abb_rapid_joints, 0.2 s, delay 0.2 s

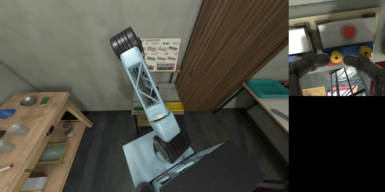R joints -10 48 -32 131 64 19 47, 479 -170 44, -7 -9 -99, -55 -82 11, 24, tips 0 -25 158, 30 120 161, 0 23 161, -30 117 163. Torso joints 611. Camera 9 172 937, 57 -27 -78, -43 -90 0
MoveAbsJ [-10.0,48.0,-31.6,131.3,64.5,18.9,47.2], vmax, fine, tool0;
g_MoveTo 24.4;
Set_thumb [0.0,-25.1,158.2];
Set_index [30.3,120.1,161.1];
Set_middle [0.0,22.5,160.6];
Set_ring [-30.3,117.5,163.3];
Set_torso [611.4];

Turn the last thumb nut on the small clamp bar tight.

MoveAbsJ [4.8,42.8,-15.2,133.8,57.8,5.2,15.0], vmax, fine, tool0;
Set_thumb [0.0,-25.7,158.2];
Set_index [30.3,122.6,158.5];
Set_middle [0.0,22.6,160.5];
Set_ring [-30.3,123.9,157.2];
